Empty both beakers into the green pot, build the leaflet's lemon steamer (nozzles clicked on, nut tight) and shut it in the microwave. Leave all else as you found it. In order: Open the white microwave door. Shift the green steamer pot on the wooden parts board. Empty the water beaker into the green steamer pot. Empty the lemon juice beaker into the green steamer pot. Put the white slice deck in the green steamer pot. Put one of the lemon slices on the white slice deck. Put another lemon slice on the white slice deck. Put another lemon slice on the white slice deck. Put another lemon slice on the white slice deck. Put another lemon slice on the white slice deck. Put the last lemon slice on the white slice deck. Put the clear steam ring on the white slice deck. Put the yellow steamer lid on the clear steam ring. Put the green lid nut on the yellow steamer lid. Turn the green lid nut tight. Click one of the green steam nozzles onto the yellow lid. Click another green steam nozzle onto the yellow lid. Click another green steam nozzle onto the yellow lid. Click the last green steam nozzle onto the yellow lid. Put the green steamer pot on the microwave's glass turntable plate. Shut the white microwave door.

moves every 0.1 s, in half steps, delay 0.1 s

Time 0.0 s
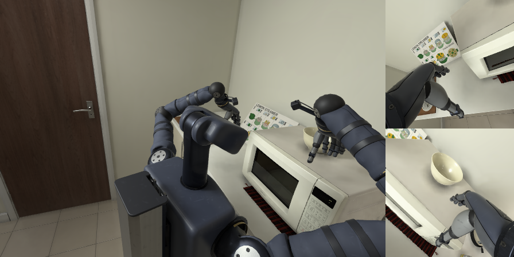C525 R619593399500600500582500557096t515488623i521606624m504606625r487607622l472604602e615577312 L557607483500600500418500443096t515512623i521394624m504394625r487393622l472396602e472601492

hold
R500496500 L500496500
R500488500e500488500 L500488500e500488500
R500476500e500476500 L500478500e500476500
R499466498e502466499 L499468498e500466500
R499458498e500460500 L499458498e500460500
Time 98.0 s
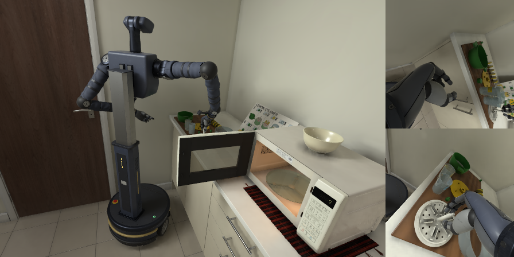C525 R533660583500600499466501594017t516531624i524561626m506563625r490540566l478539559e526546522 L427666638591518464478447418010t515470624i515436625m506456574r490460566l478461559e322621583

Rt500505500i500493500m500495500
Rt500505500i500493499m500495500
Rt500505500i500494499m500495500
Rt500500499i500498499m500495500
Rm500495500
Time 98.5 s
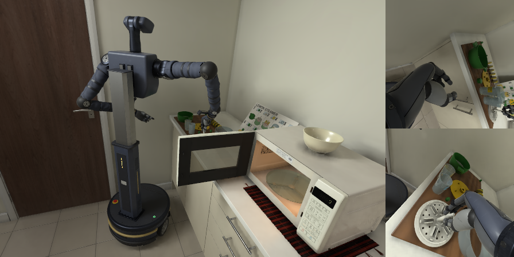C525 R533659583500600499466501594005t515535625i525554626m506556625r490540566l478539559e526546522 L427666638591518464478447418010t515470624i515436625m506456574r490460566l478461559e322621583

Rt501508498i498496499m500498499
Rt502515496i498494498m500497497r500500497l501500498
Rt502517495i498493498
R498492501t501515495m500496497r500500497l501501497
R498482501t501513496m500495497r500500497l501500497
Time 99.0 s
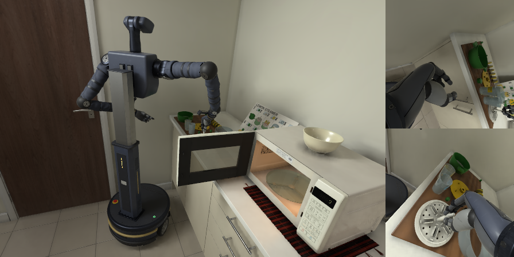C525 R533659583500600499466501594003t515537624i524554626m506556625r490540563l479539557e526545522 L427666638591518464478447418010t515470624i515436625m506456574r490460566l478461559e322621583

R500464500i498492497m499494497r500500497e479482482
R498442501r500500497l500500498e463478470
R498422501t502514496i498491497m499493497r500500497l500500498e451470463
R496412502t503515495m500492497l500500498
R491420514t503517494i498491496m500492496r500501497l500501498
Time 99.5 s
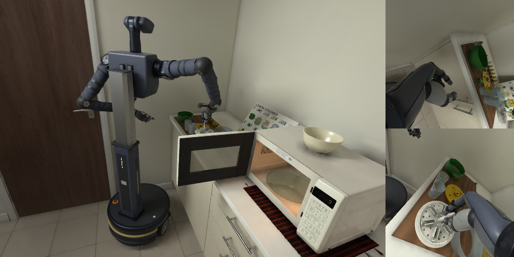C525 R533645583500600499466501594002t514538624i524553626m505556625r490540559l479539554e519540517 L427666638591518464478447418010t515470624i515436625m506456574r490460566l478461559e322621583

R484438534i497491496m500491496l500501498
R476464561501500502500
R468486580r499501499l500501499
R462496590
R460498591
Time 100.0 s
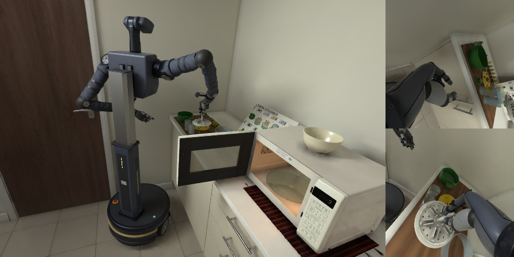C525 R527633597500600499466501594002t514538624i524553626m506556625r490541557l478541552e519531520 L427666638591518464478447418010t515470624i515436625m506456574r490460566l478461559e322621583

R460500587r500502499l500501499
R462500582
R466500572e547488584
R473500555502502499500e533488571
R480498543e521488561
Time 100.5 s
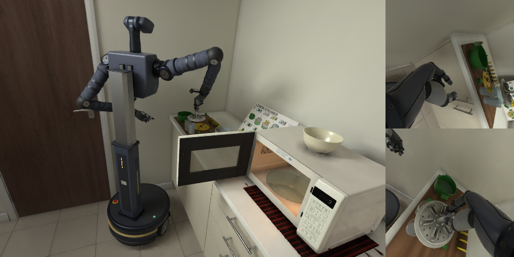C525 R517634620500600499467501594002t514538624i523553626m506556625r490543556l478542551e536527545 L427666639591518464478447418010t515470624i515436625m506456574r490460566l478461559e322621583

R482498539e517496550
R479500541501500502500e519530519
R471504556
R468508576502500499500
R466512589
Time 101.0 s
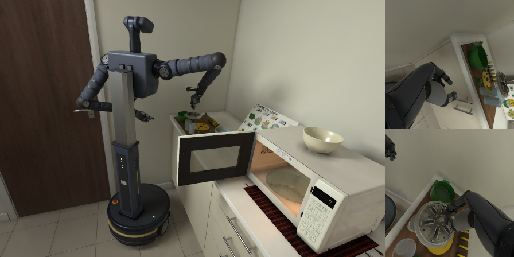C525 R511634632499600500466500594002t514538624i523553626m506556625r490543556l478542551e541535550 L427666638591518464478447418010t515470624i515436625m506456574r490460566l478461559e322621583

R463514592
R460514591
R458514591
R457516586
R462516582
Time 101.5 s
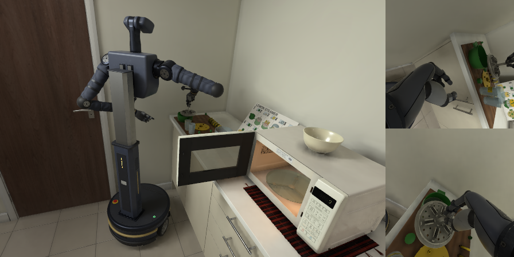C525 R500639659500600500467500594002t514538624i523553626m506556625r490543556l478542551e542586565 L427666639591519464478447418010t515470624i515436625m506456574r490460566l478461559e322621583

R470512563
R480506543
R488502520
R496500505
hold
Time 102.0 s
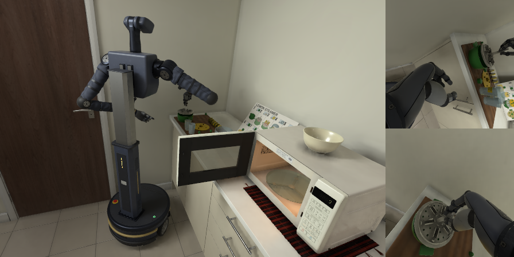C525 R495641670500600500466500594002t514538624i523553626m506556625r490543556l478542551e539597575 L427666639591518464478447418010t515470624i515436625m506456574r490460566l478461559e322621583

hold
hold
hold
R500502500503500501500
R501508497505500502500
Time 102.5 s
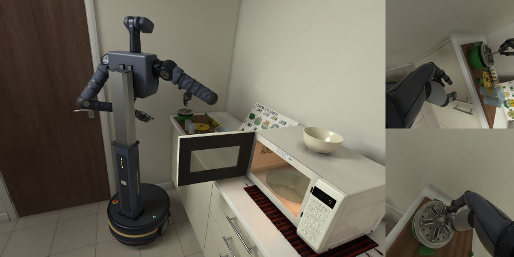C525 R496641670500600500467500594002t514538624i523553626m506556625r490543556l478542551e539597575 L427666639591518464478447418010t515470624i515436625m506456574r490460566l478461559e322621583

R500514496505500502500
R500520496505500502500
R499520498
R500516500
R498512501
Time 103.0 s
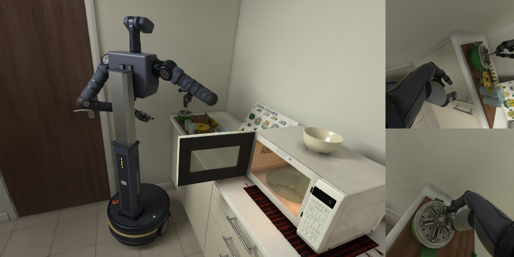C525 R495645669498600504467495594002t514538624i524553626m506556625r490543556l478542551e538598572 L427666638591518464478447418010t515470624i515436625m506456574r490460566l478461559e322621583

R500508500t503516494m500490495
R502506499
hold
hold
hold
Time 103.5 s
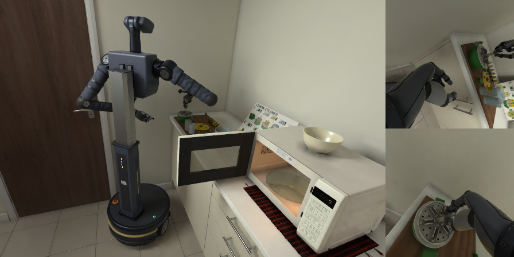C525 R496647669499600505467495594002t515538624i524553626m507556625r490543556l478542551e538598572 L427666638591518464478447418010t515470624i515436625m506456574r490460566l478461559e322621583

hold
hold
hold
Rt502510497i499494498m499494497
Rt500502499i500499499m500498499
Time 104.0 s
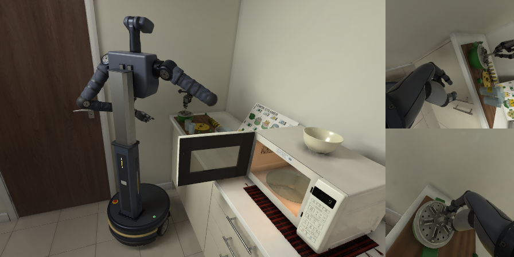C525 R496647669499600504467495594002t515538624i524553626m507556625r490543556l478542551e538598572 L427666638591518464478447418010t515470624i515436625m506456574r490460566l478461559e322621583

Rt500499500i500501500m500501500
Rt500498500i500503500m500503500
Rt500497500i500504500m500504500
Rt500495500i500507500m500505500r500499501l500500501
Rt501490500i499514500m500511500r500498504l500498504
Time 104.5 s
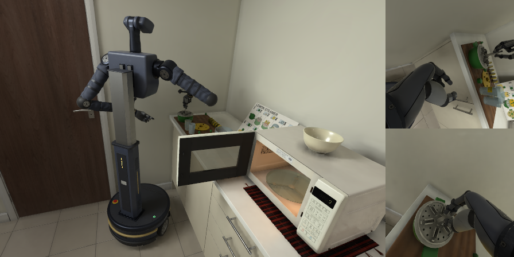C525 R496647669499600504467496594009t514535624i524557626m506560625r490543556l478542551e538598572 L427666638591518464478447418010t515470624i515436625m506456574r490460566l478461559e322621583

Rt501492500i499510500m500507500l501497504
Rr500499507l500499504
Rr500499505l501500502
R500498500i500499500r500500504l500500502
R500488500r500500502
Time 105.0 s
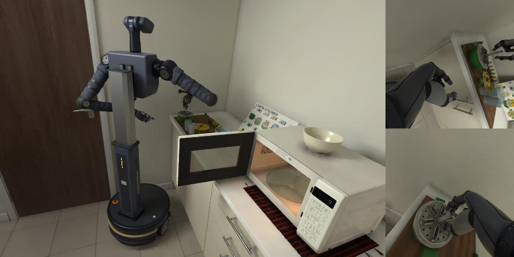C525 R496647669499600504467495594027t515526624i523568626m506568625r490540563l478540556e538598572 L427666638591518464478447418010t515470624i515436625m506456574r490460566l478461559e322621583

R500476500r500500502l500500502
R500458500
R503448501l501500502
R515448499r500500501
R533454498
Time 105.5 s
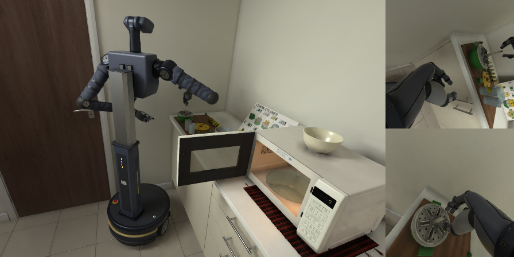C525 R496637669499600505467495594026t515526624i523567626m506568625r490540566l479540558e539595573 L427666638591518464478447418010t515470624i515436625m506456574r490460566l478461559e322621583

R557470497l500500501
R580488496
R592498494501498502500
R595502495
R593510496
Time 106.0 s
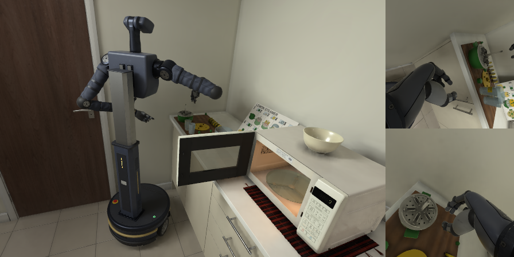C525 R515632668498600505466495594026t515526624i523567626m506568625r490540566l479539559e544585567 L427666638591518464478447418010t515470624i515436625m506456574r490460566l478461559e322621583

R587524497
R580544496
R572562495500498500500
R568570496
R568572496
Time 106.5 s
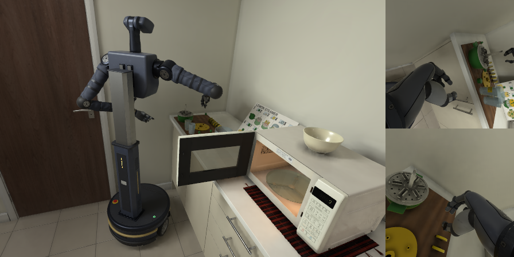C525 R537643667497600505465495594026t515526624i523567626m506568625r490540566l479539559e544583564 L427666638591518464478447418010t515470624i515436625m506456574r490460566l478461559e322621583

R566570497
R557562497
R542546498501498497500
R525528500
R512510501
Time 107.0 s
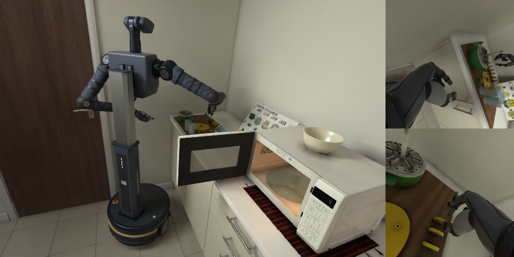C525 R552659666498600505464494593026t515526624i523567626m506568625r490540566l479539559e540593569 L427666639591518464478447418010t515470624i515436625m506456574r490460566l478461559e322621583

hold
hold
hold
R500506500t500505500i500494500m500495500
R500512500501500502500
